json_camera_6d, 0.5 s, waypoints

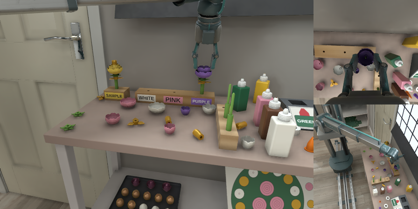R 158 -136 669, 7 74 67, 99 5 -15, 43. Base. Camera 1077, -1 -92 -38
{"arm": {"position": [0.158, -0.136, 0.669], "rotation": [0.140, -0.671, 0.728, 0.988, 0.047, -0.148], "gripper": 0.043}, "base": [0.000, 0.000, 0.000]}

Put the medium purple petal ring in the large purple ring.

{"arm": {"position": [0.158, -0.132, 0.671], "rotation": [0.140, -0.670, 0.729, 0.988, 0.046, -0.147], "gripper": 0.053}, "base": [0.000, 0.000, 0.000]}
